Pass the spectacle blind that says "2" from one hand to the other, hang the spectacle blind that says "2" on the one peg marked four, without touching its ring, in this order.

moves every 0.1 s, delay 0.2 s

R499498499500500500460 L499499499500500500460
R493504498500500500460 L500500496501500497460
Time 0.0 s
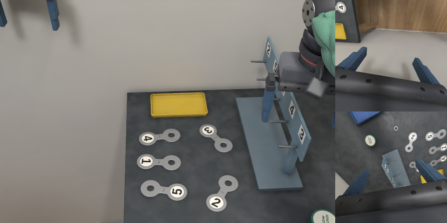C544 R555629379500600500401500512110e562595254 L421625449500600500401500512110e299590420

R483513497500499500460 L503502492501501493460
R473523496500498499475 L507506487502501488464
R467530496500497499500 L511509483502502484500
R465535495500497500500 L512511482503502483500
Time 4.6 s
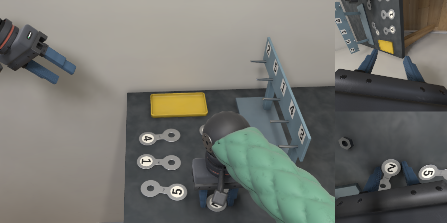C544 R524691378500600500400500494048e568612262 L442642427570571505431565533062e279625424

R499500499500500500497
hold
R499500499500500500497
hold
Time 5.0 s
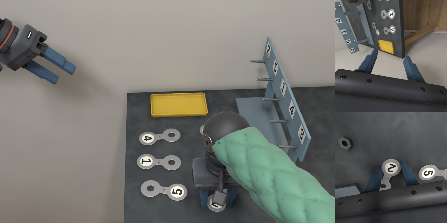C544 R524691378500600500400500494044e568612262 L442642427570571505431565533062e279625424

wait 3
R499491500501499501490 L504503495501502495500
R497482500503496502490 L511507490502504490500
R495474501506492504490 L515511485503506487500
R492472501509488505500 L517511483503507485500
R490474501511486507500 L518511483503507484500
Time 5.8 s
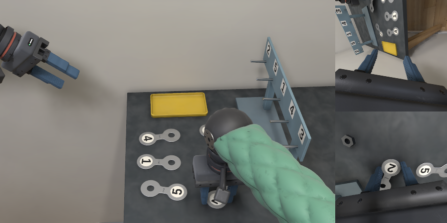C544 R523687378498600503400498490044e567610260 L445644425576565504438570536062e279629424

R489479502511485507500 L517509485503507485500
R488482502511485507500 L517508486503507486500
R487483503511485507500 L517509486502507487500
R487484502511486507500 L516508486502507487500
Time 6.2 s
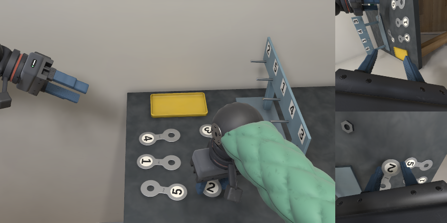C544 R519678379487598516405492469044e564603252 L452649419588547498459579545062e280644425

R486485502511486507500 L515506487502508487500e511533499
R485486502511485507500 L515506486502508487500
R485486503511485507500 L516505486501508487500
R486487503511485507500 L517505486501508487500
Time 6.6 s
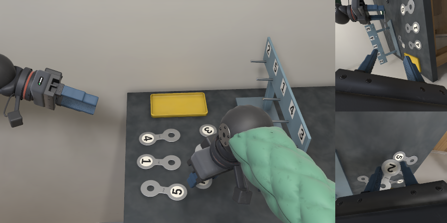C544 R514672380473592527415490449044e563603245 L459653413594531489479584550062e284658425

R485487503511485508500 L517504486501508487500
R485487502511485508500 L516503486501508487500
R485486502512485507500 L516502486501509487500
R486486502511485507500 L516501487501509487500
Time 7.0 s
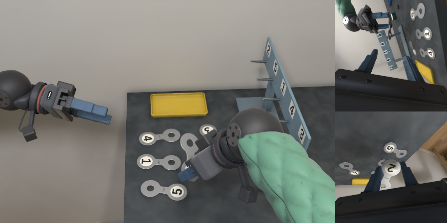C544 R508667382457584533429491430044e563607242 L467655408597514478500585553062e290674423

R486486503511485507500 L516501487500509487500
R487486503511485507500 L516500486500509487500
R487484503511485507500 L516499486500509487500
R488483503511485507500 L516497486499509487500
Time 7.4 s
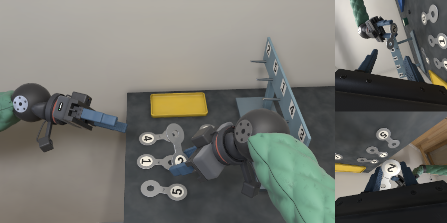C544 R503662383441573534447497415044e564613241 L474656403594497465522583552062e303700415

R489483503511485507500 L516496487499509487500e548544468
R491482503511486507500 L515495488499509487500e547535469
R492482503510487507500 L514494488499509488500
R493483502508488506500 L512494490499508490500
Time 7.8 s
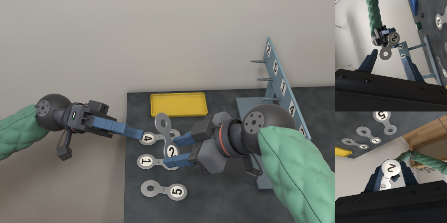C544 R499656385428562531466507406044e566620244 L481656397586480453543577547062e321722403

R495486502506491504500 L509495492499506492500
R497492501504495502500 L504496496
hold
L498497499500500500500
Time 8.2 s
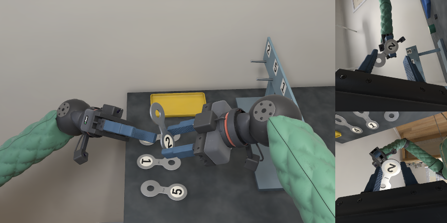C544 R497650386419553525480515403044e568624249 L486654394577468445558571541062e336731392

hold
hold
R500498499
L504497496
L512493490500501500500
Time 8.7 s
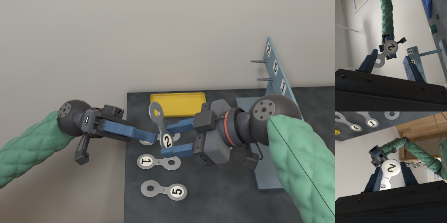C544 R497650386419553525481516403044e568625249 L486654394577468445558571540062e337732392

L520490484
L523489482
L521490484
L517490486e518492502
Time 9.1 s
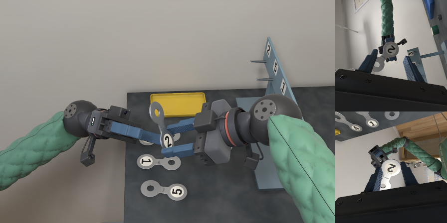C544 R497650386419553525481516403044e568625249 L491652390577468444558571540062e342730392

L510493491
L504496495
hold
hold
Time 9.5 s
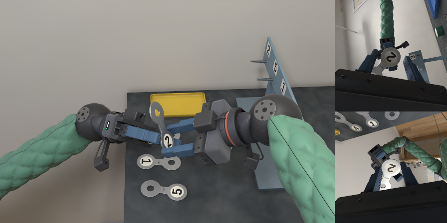C544 R497650386419553525481516403044e568625249 L499649385577468444558571540062e349728392

hold
L499498499500500500460
L499498499500500500460
L498498499501500500460
L499498499501500500460
L499498499500500500490
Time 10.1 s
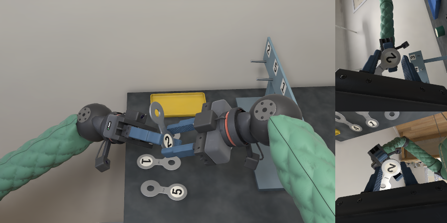C544 R497650386419553525480516403044e568625249 L499649385577468444558571540044e349728392

L499499499500500500490
L499499499500500500490
hold
hold
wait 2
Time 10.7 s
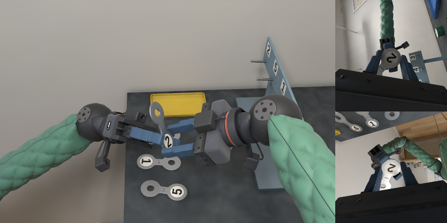C544 R497650386419553525481516403044e568625249 L499649385577468444558571540044e349727392

R498498499500500500518
hold
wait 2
R505494497
R515487494
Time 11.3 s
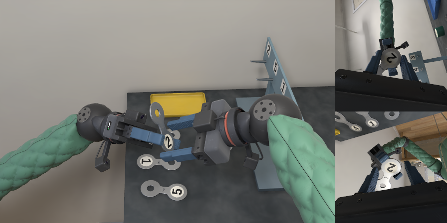C544 R497650386419553525481516403062e568625249 L499649385577468444558571540044e349727393

R525479491 L504500501502499501500
R529473489 L512505504504496503500
R525473490 L523511509507494506500
R516476493 L531516513509491509500
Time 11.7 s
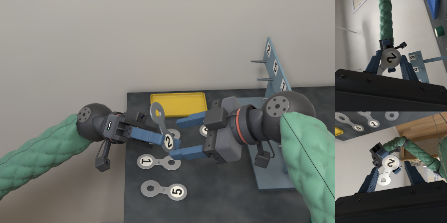C544 R503645384419553525480516403062e567623246 L500649385577469444557571541044e349727393

R509481496499500499500 L536517515511490511500e507458529
R504484497 L537517516511489512500
R502486497 L537516517512489512500
R501488497500500499500 L537516515512489512500
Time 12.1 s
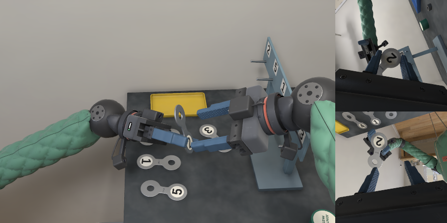C544 R511636381419553525481516403062e566622243 L512656390586484451544571554044e351716401

R500490498 L538515516512488512500
R499492498 L538514516511488512500e522437521
R499494499 L537513515511489512500e526434517
L536511513511490511500e531436510
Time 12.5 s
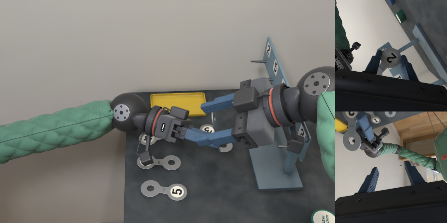C544 R512632381420554525481515403062e566622243 L528663397593506464523566571044e356695412

L533508512510490510500e532446503
L526505509508492508500e529462497
L517503505506495505500e521475496
L507500502503497502500e513490496
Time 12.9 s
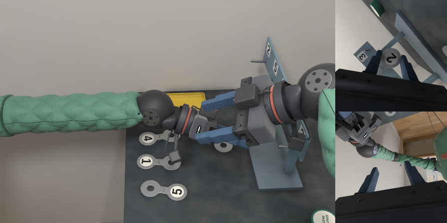C544 R512631381420554525481515403062e566622243 L544669403595525479503557582044e366669417

Le506500497
hold
hold
hold
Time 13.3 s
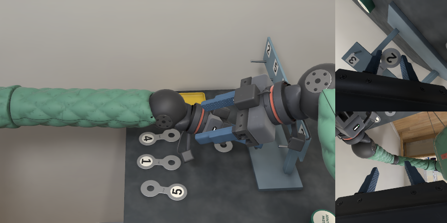C544 R512631381420554525481515403062e566622243 L548670405594530486496553585044e370661417

L499498498
L499498497
hold
hold
hold
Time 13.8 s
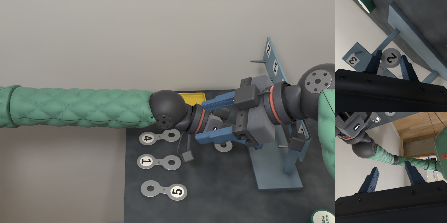C544 R512631381420554525481515403062e566622243 L549670404594530486496553585044e370661417

L503498500
L508498500
L513499500
L515499500500500500500
L516499499
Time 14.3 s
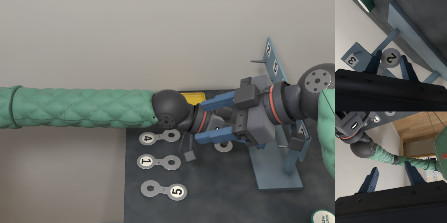C544 R512631381420554525481515403062e566622243 L550670404594530485496553585044e372661416

L515499500
L512500500
L508501500
L504501499
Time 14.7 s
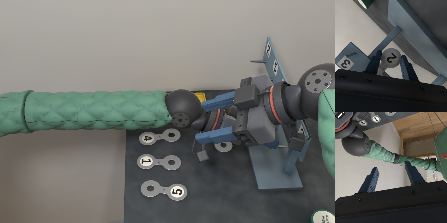C544 R512631381420554525481515403062e566622243 L557671405594531485496553585044e379663412

L501501498
hold
hold
L499498499
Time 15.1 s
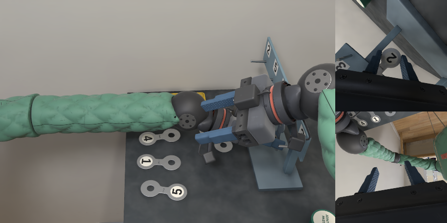C544 R512631381420554525481515403062e566622243 L560672405594530485496553585044e382664411

hold
L499498499500500500518
hold
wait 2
L497497499
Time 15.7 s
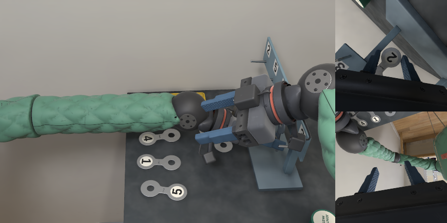C544 R512631381420554525481515403062e566622243 L560672405594530485496553585060e382665410

L487494500e495500503
L476491502e482496510
L465487505
L458484505
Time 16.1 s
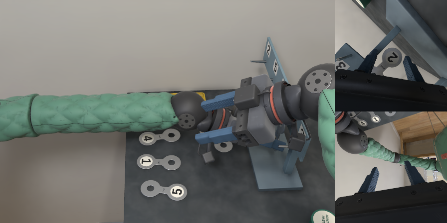C544 R512631381420554525481515403062e566622243 L559672405594531485496553585062e380664412

L458484505
L462485504e470497512
L469488503e476497509
L476491502
